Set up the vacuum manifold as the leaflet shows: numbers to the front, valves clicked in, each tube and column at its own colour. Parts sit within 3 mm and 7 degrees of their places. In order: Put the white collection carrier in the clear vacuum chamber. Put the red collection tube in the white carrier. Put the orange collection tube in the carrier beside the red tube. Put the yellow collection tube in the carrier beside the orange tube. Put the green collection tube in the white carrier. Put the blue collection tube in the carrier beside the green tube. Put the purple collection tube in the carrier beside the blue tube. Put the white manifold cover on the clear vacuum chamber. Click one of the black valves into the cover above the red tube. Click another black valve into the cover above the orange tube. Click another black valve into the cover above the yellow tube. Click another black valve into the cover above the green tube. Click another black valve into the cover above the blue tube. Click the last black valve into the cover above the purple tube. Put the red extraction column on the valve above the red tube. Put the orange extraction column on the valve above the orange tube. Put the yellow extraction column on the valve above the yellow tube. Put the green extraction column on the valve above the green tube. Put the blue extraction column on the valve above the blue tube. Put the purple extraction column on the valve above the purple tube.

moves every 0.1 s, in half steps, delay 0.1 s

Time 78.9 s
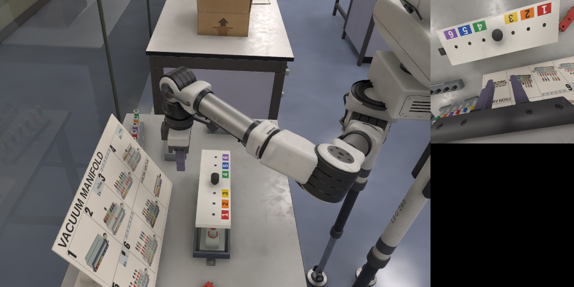C540 R481660421500600499498499400034e558618371

B546494501
B532495501
B516498501
hold
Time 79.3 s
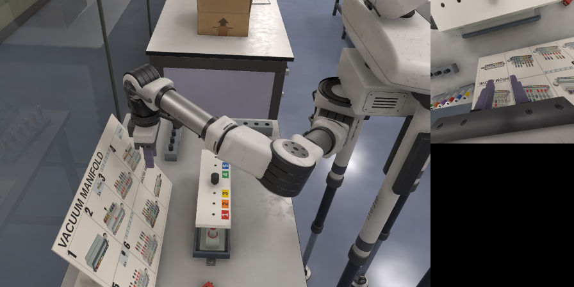C540 R463660424500600499499499400034e539618374

hold
hold
hold
hold
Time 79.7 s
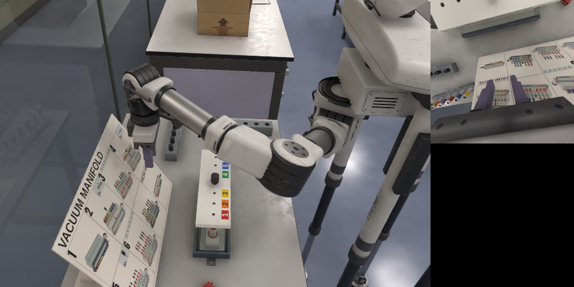C540 R463660423500600499499499400034e538618374

hold
R502504517
R505512539500500500494
R509522570
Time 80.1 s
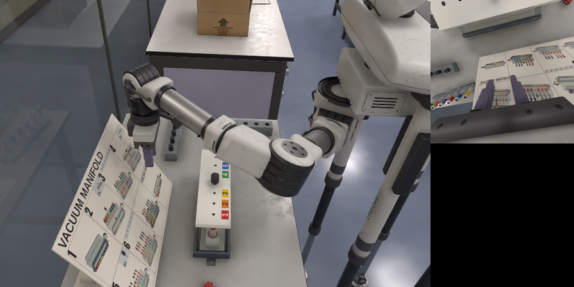C540 R464661425500600499499499400034e538618374

R511528591
R513532608
R513536613502502501500
R512536615
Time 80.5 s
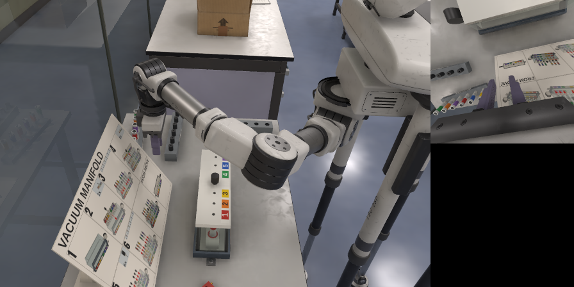C540 R466666443500600499499499400028e531619379

R513536613
R514540611
R514548607
R512562594
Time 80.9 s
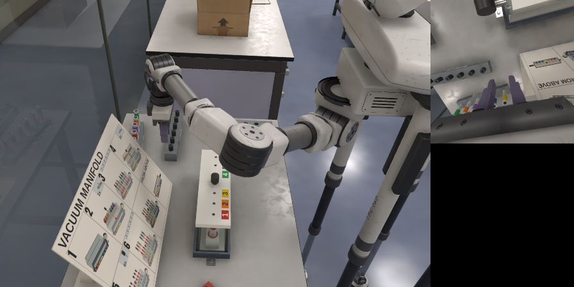C540 R468674466499600500498500400028e520620388

R509572579
R505566547
R503550520
R502526501
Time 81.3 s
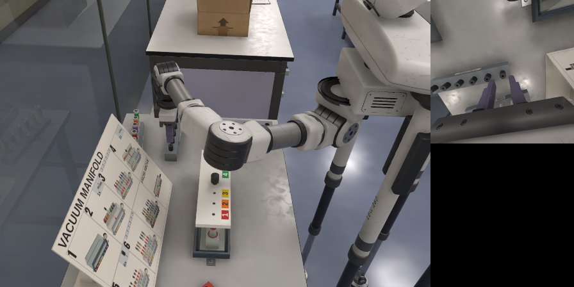C540 R470687479499600500498500400028e511626398

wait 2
R500500500
hold
R498508499
R496524498500502500500
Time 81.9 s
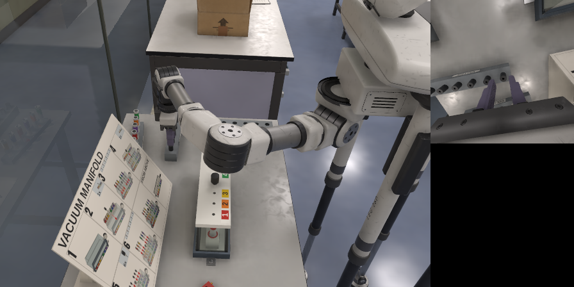C540 R470689479499600500498500400028e511627398

R496536498
R496540500
R497530501
R500516500
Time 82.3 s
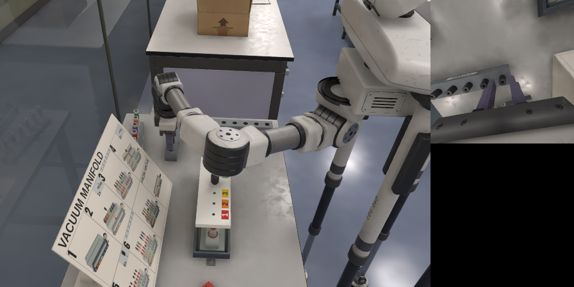C540 R469695479499600500497500400028e510630398

hold
hold
R500500500500500500472
hold
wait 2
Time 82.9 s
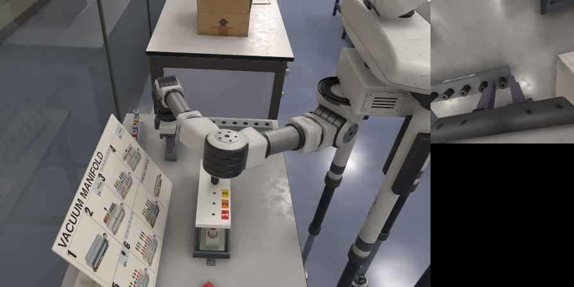C540 R469697479499600500497500400028e510631398

hold
hold
hold
hold
